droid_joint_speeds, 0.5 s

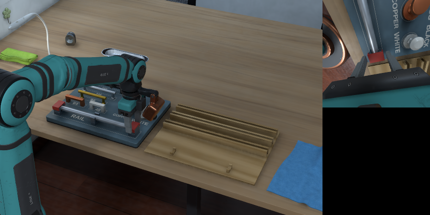R joints 15 -2 118 0 64 85, 581 -137 815, 0 0 -100, 99 -16 0, 55. Camera -801 -661 1935, 78 24 -58, 28 -96 -2

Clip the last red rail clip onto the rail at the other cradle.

[0.00, -0.10, -0.25, 0.00, 0.35, 0.00, 0.06]
